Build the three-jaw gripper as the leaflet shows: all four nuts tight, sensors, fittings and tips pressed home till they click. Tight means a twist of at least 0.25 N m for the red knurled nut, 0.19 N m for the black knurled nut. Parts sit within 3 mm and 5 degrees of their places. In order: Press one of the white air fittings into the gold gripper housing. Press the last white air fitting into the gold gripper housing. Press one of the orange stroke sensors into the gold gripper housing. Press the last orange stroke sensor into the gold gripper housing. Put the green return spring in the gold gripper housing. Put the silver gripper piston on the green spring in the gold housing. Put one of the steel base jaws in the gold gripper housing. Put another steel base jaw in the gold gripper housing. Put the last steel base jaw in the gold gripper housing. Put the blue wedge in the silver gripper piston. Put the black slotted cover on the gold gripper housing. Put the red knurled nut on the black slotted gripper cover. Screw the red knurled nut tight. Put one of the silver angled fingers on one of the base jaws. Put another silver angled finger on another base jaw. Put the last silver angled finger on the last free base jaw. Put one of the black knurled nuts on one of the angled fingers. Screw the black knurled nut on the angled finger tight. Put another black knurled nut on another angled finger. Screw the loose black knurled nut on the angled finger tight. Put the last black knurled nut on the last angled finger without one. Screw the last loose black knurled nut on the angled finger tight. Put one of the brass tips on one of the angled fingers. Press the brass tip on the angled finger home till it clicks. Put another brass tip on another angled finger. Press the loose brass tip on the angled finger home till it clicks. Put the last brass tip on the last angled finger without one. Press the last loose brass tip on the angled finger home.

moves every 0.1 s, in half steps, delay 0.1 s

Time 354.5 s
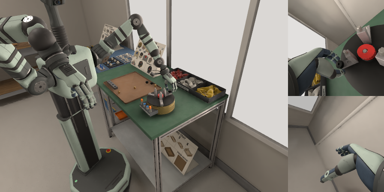C532 R446570370500600500580500440081t513490603i518589604m503589605r489590602e361524410 L534658517499600501418499557030t512482605i520439605m505440605r491465552e484549546

L499498497501404498500
L499498497500406500500i500501500
L499498497500404500500r500500501
L498498499500400500500
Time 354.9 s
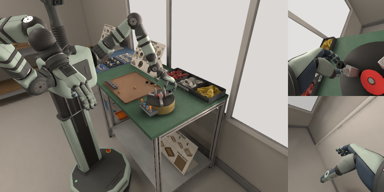C532 R446570369500600500580500440081t513490603i518589604m503589605r489590602e361524410 L534658517499600500401499488029t512481605i520440606m505440605r491466555e484545529

L498498499501396498500
L498500499502392501500
L499502497500388500500
L499502497500388500500
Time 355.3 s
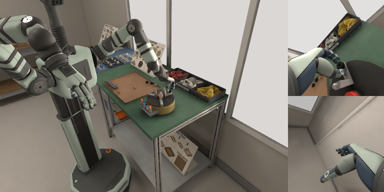C532 R446570369500600500580500440081t513490603i518589604m503589605r489590602e361524411 L535657517500600501438501421029t512481605i520440606m505440605r491466555e484550511

L498502499499390502500
L498500499499394502500
L496500499500412500500
L496500499500448500500
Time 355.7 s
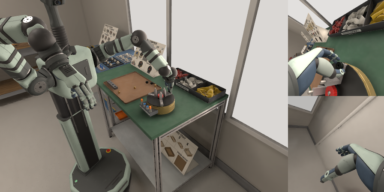C532 R446570369500600500580500440081t513490603i518589604m503589605r489590602e361524411 L535657517500600501515501401029t512481605i520440606m505440605r491466555e489563504

L497498501500478500500
L496498501500492500500
hold
hold
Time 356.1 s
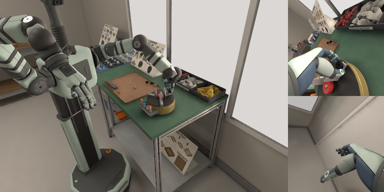C532 R446570369500600500580500440081t513490603i518589604m503589605r489590602e361524411 L535657517501600501533501405029t512481605i520440606m505440605r491466555e490569502

hold
L499500504498504499500t501496500i500504500m500503500
L498498506498510499500t501494500i500506500m500505500
L496498505500518500500i500506500
L497498501500526500500t500497500i500505500m500505500
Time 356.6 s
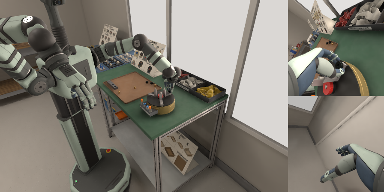C532 R446570369500600500580500440081t513490603i518589604m503589605r489590602e361524411 L535657517501600500529500404023t513479605i520443606m505442605r491466555e490568503

L497498501500542500500t500497499i500502499m500501499
L497498503500560500500t500488496i499505498m500504498r500500499
L497498503500584500500t501479492i499509496m500508496r500500497
L497498503500602500500t501475490i498511496m500510496
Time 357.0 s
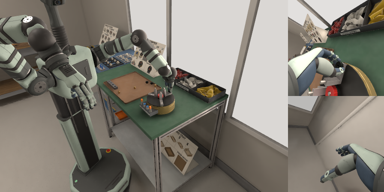C532 R446570369500600500580500440081t513490603i518589604m503589605r489590602e361524411 L535658517500600500498500400018t514477605i520447605m505445605r491466555e488562505

L496498505501608498500
L498498506501612498500t500477491m500510496r500500498
L497498508500610500500r500500498
L497498508500610500500r500500498
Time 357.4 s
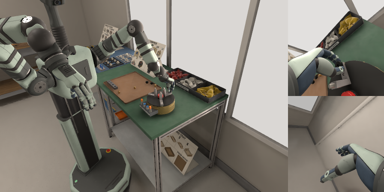C532 R446570369500600500580500440081t513490603i518589604m503589605r489590602e361524411 L535658516500600500427500431015t515475604i519448605m505446604r491466552e484550512

L499498508500604500500
L499498508501596498500t499477491r500499498
L499498508501596498500
L501498509500596500500e502518600
